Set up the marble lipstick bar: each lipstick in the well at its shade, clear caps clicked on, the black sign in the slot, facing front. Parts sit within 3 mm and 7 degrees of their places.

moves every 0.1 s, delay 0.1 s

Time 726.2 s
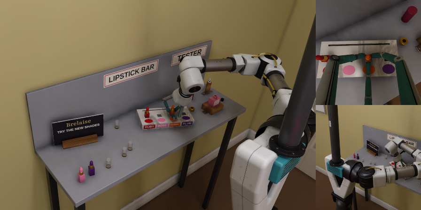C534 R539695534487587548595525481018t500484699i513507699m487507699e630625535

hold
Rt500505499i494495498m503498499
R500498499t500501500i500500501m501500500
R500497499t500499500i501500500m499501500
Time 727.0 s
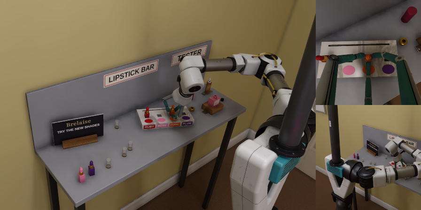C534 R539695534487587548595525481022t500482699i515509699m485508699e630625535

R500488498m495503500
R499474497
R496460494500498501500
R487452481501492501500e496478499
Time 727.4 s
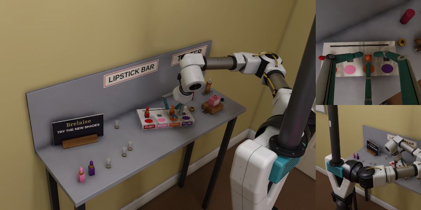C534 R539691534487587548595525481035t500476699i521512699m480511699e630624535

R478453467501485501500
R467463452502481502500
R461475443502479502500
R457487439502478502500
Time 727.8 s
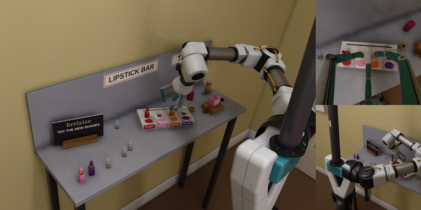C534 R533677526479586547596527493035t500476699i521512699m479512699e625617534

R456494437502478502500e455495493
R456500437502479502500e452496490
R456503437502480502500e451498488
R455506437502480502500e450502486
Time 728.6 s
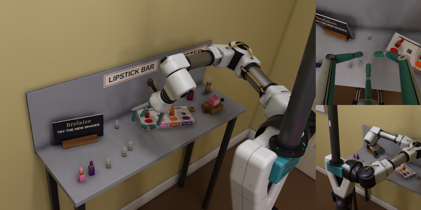C534 R501676486457583535587529539035t500476699i521512699m479512699e591614526

R456513438502482502500
R455513438502482503500
R456513438501482503500
R456512439501482502500
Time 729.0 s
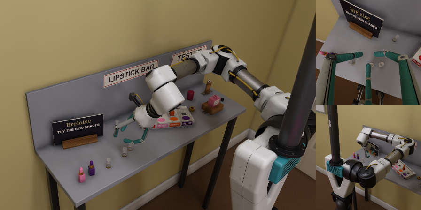C534 R485681465449581527577530557035t500476699i521512699m479512699e574617518

R458511443501484502500
R465508452501488502500
R474505463
R485502478500497501500
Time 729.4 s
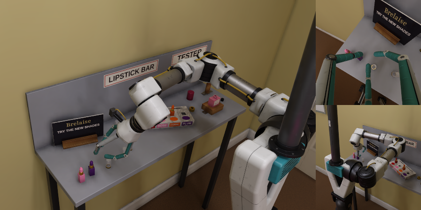C534 R471685446443580518565530570035t500476699i521512699m479512699e560620507

hold
hold
R500499498
hold
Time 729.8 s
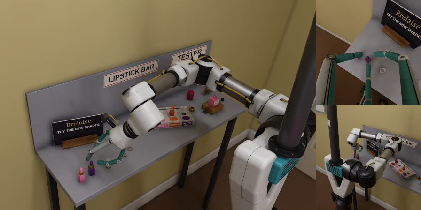C534 R467685441442580517563530571035t500476699i521512699m479512699e557621504

hold
R499502500500488500500
R498505502500476500500
R496510506500464500500
R495515507500459500500
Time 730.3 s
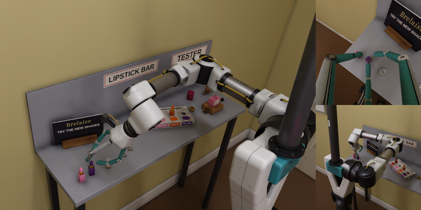C534 R466686441441580511555530578035t500476699i521512699m479512699e560623506

R495522506500463501500
R496529503500472501500e520527516
R497530501500483501500
R498527499
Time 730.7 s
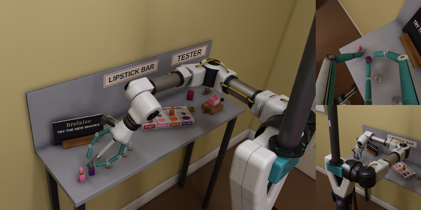C534 R465693442442580486519530593035t500476699i521512699m479512699e569631515

R499518498
R500509498t500502500i498499500m502499500
Rt500504500i496498500m504498500
Ri496498500
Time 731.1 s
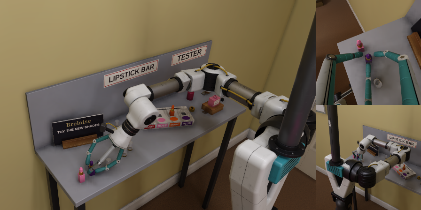C534 R464700441442580482512530594034t500476699i521512699m480511699e570635516

Rt500504500i496498500m503498500
Rt500504500i496498500m503498500
Rt500504500i496498500m503498500
R500499499t500504500i496497500m504498500
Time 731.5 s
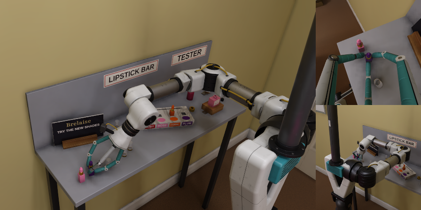C534 R465700441442580482512530594023t500482699i515509699m484509699e570635516

Rt500499500i500499500m500501500
Rt500503499i494496498m505497498
Rt500508497i489494495m510494496
Rt500510497i488493495m511494496
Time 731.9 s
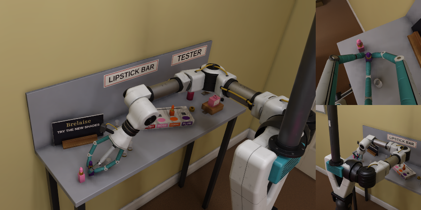C534 R465700441442580482512530594021t500482699i514508700m486508699e570635516

Rm509495497
Ri491492496
hold
hold
R503484502500502499500
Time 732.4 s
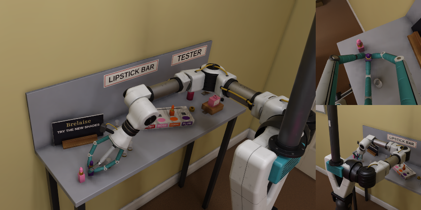C534 R465700441442580482512530594017t500484699i512508699m487507698e570635516

R508469508500506498500
R521458521500513496500
R533456533499520494500
R543461544499524493500
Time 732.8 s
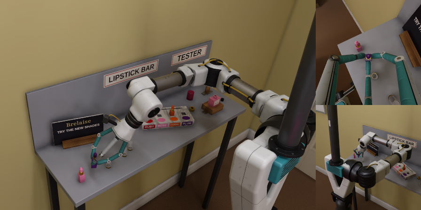C534 R468691446443581487521530593017t500484699i512508699m488506698e572630517

R548467550499526493500i491491496m508497497
R550472553499526493500e543473522
R551476555499527494500e546477521
R552480555499527494500e548479519
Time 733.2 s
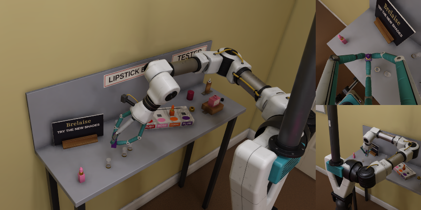C534 R485681463448585501549529582017t500484699i513508699m488507698e584621524

R552483556500526495500i491491496m507496498
R552485556500526495500
R552487556500526496500
R552489556500527496500
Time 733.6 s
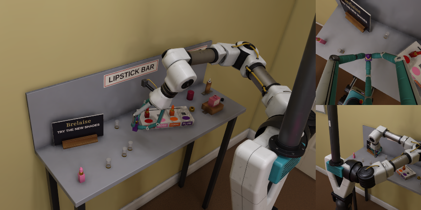C534 R503675483454588515573527563017t500484699i513508699m488507698e600614530

R553491557500527497500
R552493557501527497500t500509497i492490496m506496498e554495507
R552497557501528498500
R552500557502528498500
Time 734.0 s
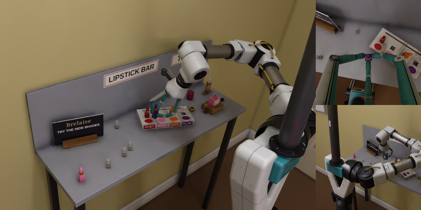C534 R521673503463589527589525538017t500484699i513508699m488507698e618613533

R552503557502528498500
R552508557502529499500
R550514555502529499500e546509498
R547525551502528500500
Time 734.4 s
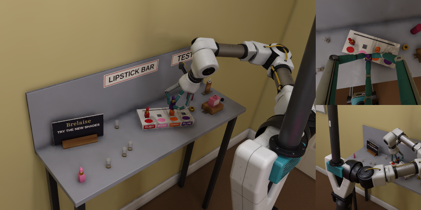C534 R539675523475589538597524508017t500484699i513508699m488507698e635614533

R541533545503526500500
R529537531502518500500
R516534517
R506523506
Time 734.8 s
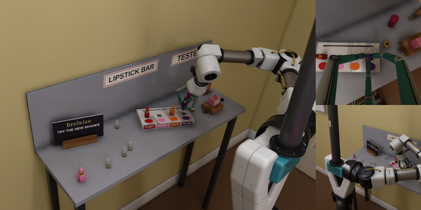C534 R553686538486588545595524482017t500484699i513508699m488507698e646619532

hold
hold
hold
hold
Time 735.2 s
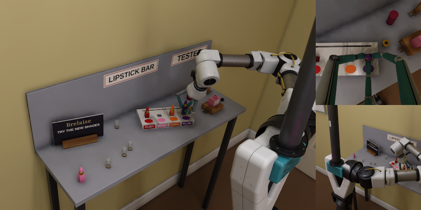C534 R554690539487588546595524481017t500484699i513508699m488507698e647621532

R500499498501501500500i491490496m505496498
R500500497502502500500
R500502497502503501500
R500504497502503501500
R500505498
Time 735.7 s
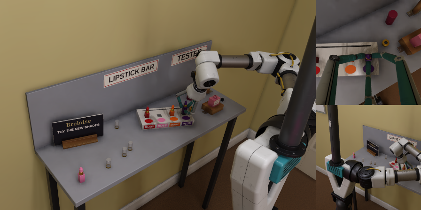C534 R554691538488587547595525479017t500484699i513508699m488506698e647621533

R499505498
R499505498i491489496m504497499
R500506498
R500506498
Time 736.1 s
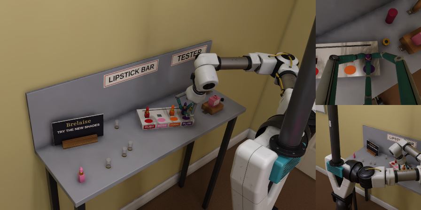C534 R554693538488587548594525478017t500484699i513507699m488506698e646622533

R500505499
R500504499
hold
R500501498
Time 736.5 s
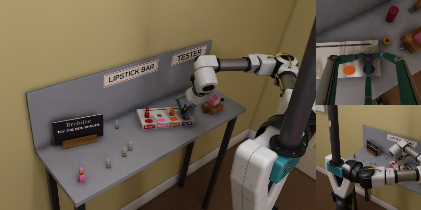C534 R554695538488587548594525478017t500484699i513507699m488506699e646623533

hold
hold
hold
R500498499t500505498i495495498m502498499
Rt500501500i499500500m499500500
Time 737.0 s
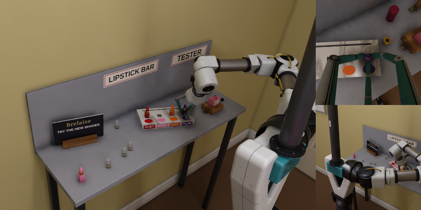C534 R554695538488587548594525478017t500484699i513507699m488506699e646623533

R500497499t500499500i501500500
Rt500498500i502500500m499501500
R500496498t500498500i502500500m498501500
R500495498t500498500i502501500m497502500
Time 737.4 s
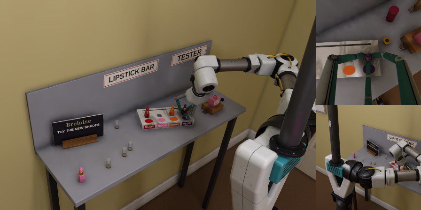C534 R554695538488587548594525478021t500481699i515509699m487507699e646623533

R500492499t500495500i505503500m494504500
R500488499i505503500m494504500
R499475498
R496462494500498500500t500499501m498501501e500484498
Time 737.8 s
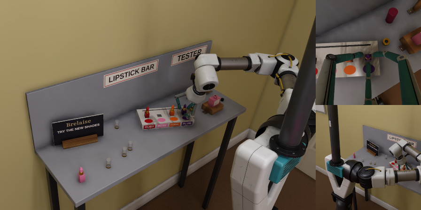C534 R554692538488587548594525478033t500476699i520511699m480511699e646623533

R486454481500493500500
R475454468501487501500
R464464455502483501500
R458474447502481502500
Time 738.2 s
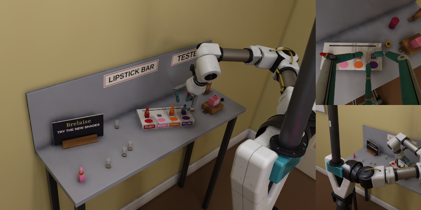C534 R548679532483586547596526487035t500476700i521512699m479512700e643617533

R454485443502480502500e453486499
R453492441502481502500
R452497441502481501500
R452500441501482501500
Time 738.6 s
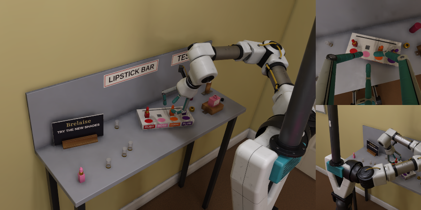C534 R532674514471585545596528509035t500476700i521512699m479512700e627612533

R452502441501482502500
R452504441501482502500
R452505441501482502500e445501485
R452507441501483502500e445501482
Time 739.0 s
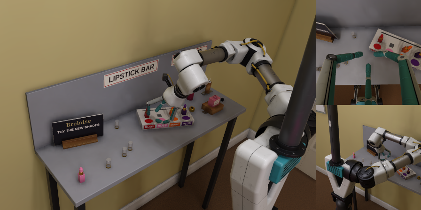C534 R515675495462584539592529528035t500476700i521512699m479512700e607610531

R452508441501483502500e447502480
R453509441501483502500e448505477
R452509442501484502500e450505475
R452509442501484502500
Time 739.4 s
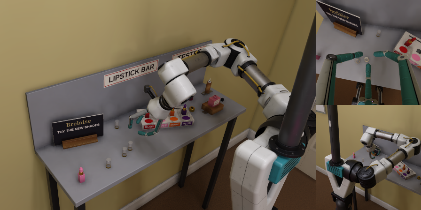C534 R498678476454583532584529546035t500476700i521512699m479512700e587611524

R452510442501484502500
R453511442501484502500
R452511442502484502500
R452511442502484502500
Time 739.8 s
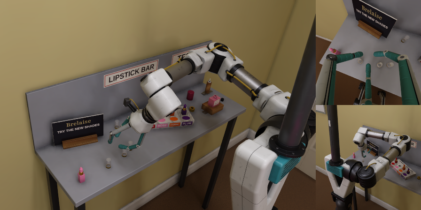C534 R482681457448582525574530560035t500476700i521512699m479512700e570613514

R453510443501485502500
R455508446501487502500
R463506456500491502500
R472503466
